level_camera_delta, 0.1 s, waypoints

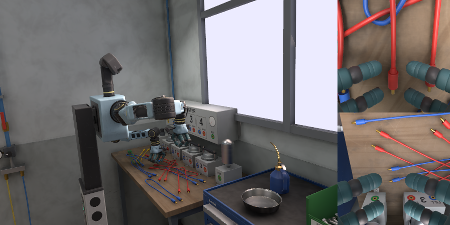R 38 433 1358, -1 100 0, -43 0 90, 23, tips 19 -20 109, 19 20 109, -19 20 109, -19 -20 109. L -123 649 1699, 4 100 -4, -59 -1 -81, 24, tips 19 20 109, 19 -20 109, -19 -19 109, -19 20 109. Base. Camera 674, -1 17 99, 100 7 0

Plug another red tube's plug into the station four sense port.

R500500501500500499501t500500500i500500500m500500500r500500500 L504533497498501497501t500500500i500500500m500500500r500500500 B500500499
